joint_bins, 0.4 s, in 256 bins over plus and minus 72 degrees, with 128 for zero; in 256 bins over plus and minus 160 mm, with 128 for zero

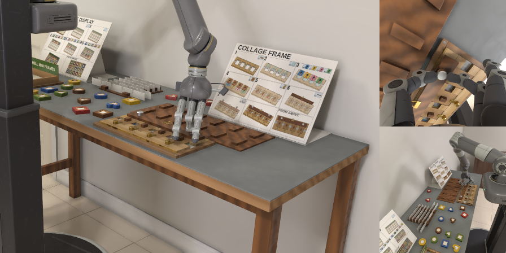R joints 27 72 -42 103 57 42 43, 266 -465 37, -13 -5 -99, -94 -30 14, 19, tips 0 -24 158, 30 100 174, 0 18 159, -30 100 173. Torso joints 923. Base. Camera -1017 -1186 539, 82 47 -32, 51 -86 6

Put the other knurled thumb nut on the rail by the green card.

124 140 114 119 126 160 201 7 128 128 128 128 128 128 128 128 128 128 128 128 128 128 128 128
